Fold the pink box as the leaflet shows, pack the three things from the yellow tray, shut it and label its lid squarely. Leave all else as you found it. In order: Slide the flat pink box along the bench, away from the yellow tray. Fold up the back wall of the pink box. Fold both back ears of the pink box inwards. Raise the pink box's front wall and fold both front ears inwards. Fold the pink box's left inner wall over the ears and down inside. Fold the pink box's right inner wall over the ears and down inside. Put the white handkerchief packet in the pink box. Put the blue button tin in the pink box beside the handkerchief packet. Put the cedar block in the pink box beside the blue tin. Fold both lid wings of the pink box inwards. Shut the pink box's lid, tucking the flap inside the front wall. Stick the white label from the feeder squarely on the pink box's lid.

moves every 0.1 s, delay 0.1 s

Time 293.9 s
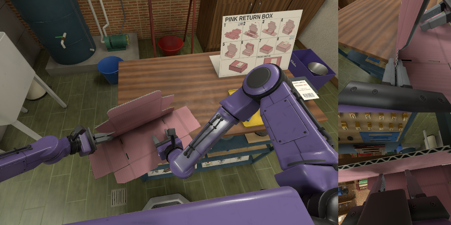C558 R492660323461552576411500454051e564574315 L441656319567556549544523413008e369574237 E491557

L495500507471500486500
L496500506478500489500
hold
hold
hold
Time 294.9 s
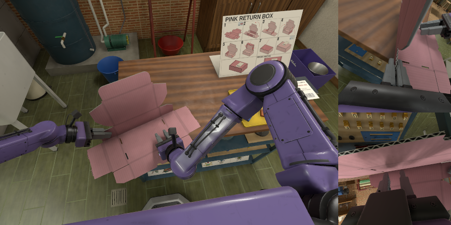C558 R493656321462554575411500455027e565572315 L439656322577557528545482412007e371572246 E491557

R514481496480522476500
R515485498475522474500
R517487503470520477500
R518488508465518482500
R520489515461514489500
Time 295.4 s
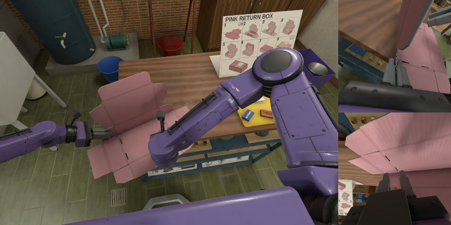C558 R499648321504580559404520479027e564563315 L439656322577557528545483412007e371572247 E491557

R520491522458509497500
R520494531459502507500
R519497539462496516500
R516499543469489524500
R513501544476483530500
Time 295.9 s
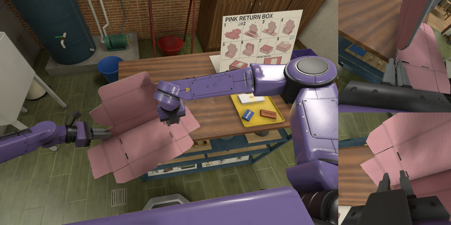C558 R507646332505600506403506476027e582566313 L439656322577557528545483412007e371572246 E491557

R510502541485478533500
R507502538491476534500
R504502533497473534500
R502502530500472533500
R501502525504470532500
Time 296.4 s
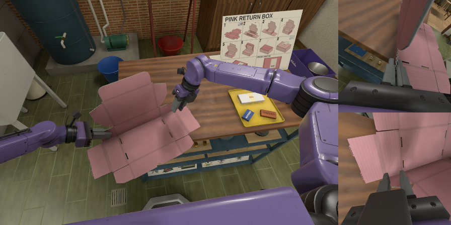C558 R510646347463591481425458449027e594577307 L439656322577557528545483412007e371572247 E491557

R500502522507470530500
R498502518510469529500
R497502515512469528500
R497502512514469526500
R496501510516469525500
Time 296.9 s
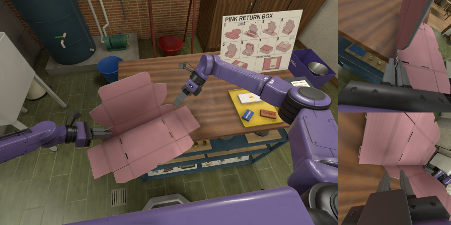C558 R510647356439572467476444421027e591585307 L439656322577557528545483412007e371572247 E491557

R496501508518468524500
R495501506519468523500
R495502504521468522500
R492504501521471520500
R481515491516479514500
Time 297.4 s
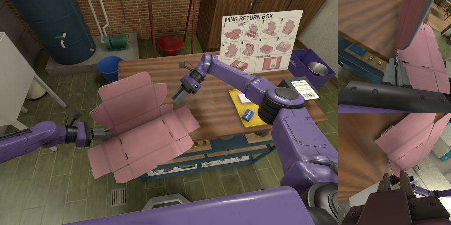C558 R508648359435561455532468411027e579589310 L439656322577557528545483412007e371572246 E491557

R470526480
R470528478
R478521483
R489510492
hold
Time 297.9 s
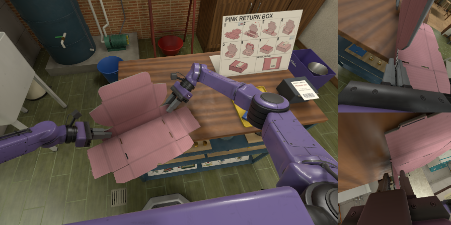C558 R499656353436560453546481413027e573594310 L439656322577557528545483412007e371572247 E491557

hold
hold
R500500500500500500474
hold
hold
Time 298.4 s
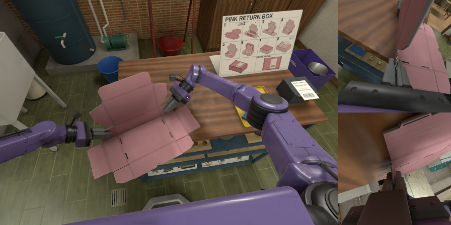C558 R498657352436560453546481413007e573595310 L439656322577557528545483412007e371572247 E491557

hold
L500500500499498501500
R502500500500502500500 L502500498497488502500
R503500500499503499500 L504499497495476503500
R504500500498504499500 L507499496494468505500
R505499500498503499500 L509498497494466505500
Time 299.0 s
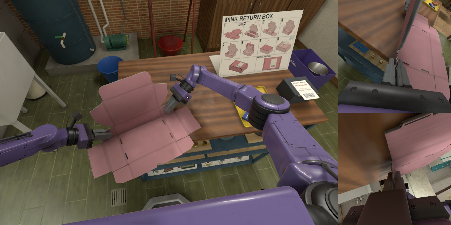C558 R498657352435560453544480413007e574595309 L440656321570560537558481421007e370570244 E491557

R505500500498503499500 L509498499494466505500
R505500500497502499500 L509498501494466505500
R504501500497502499500 L509498502493466506500
R504501499497502499500 L509498502493466507500
R504501499497503498500 L509499502493466508500e535472557
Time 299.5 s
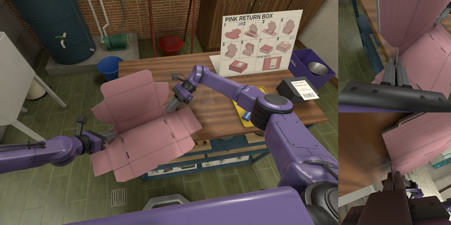C558 R501657352434560454541476412007e575595309 L443655321541569560590481461007e373559250 E491557

R505501499 L510499503493466509500e541477559
R505501499498503498500 L511500504493467509500e548483559
R505501499498502499500 L512500505492467509500e552488555
R505501499497502498500 L512500505492467509500
R505500499497502498500 L512499505493467509500
